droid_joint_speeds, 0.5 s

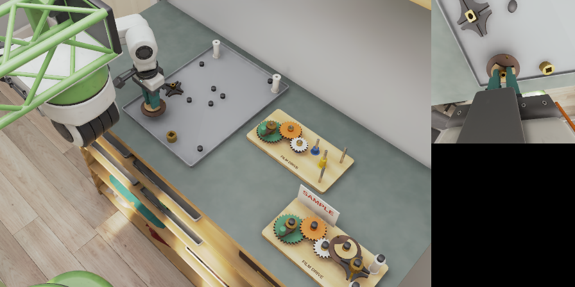R joints -95 76 98 123 -74 -91 -29, 610 174 883, 0 0 -100, -1 -100 0, 16. Torso joints 405. Base. Camera 87 -632 1916, 42 43 -80, 70 -71 -2

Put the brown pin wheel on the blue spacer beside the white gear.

[0.63, -0.07, -0.24, 0.00, -0.07, -0.23, -1.20, 1.00, 0.000, 0.000, 0.000, 0.000]
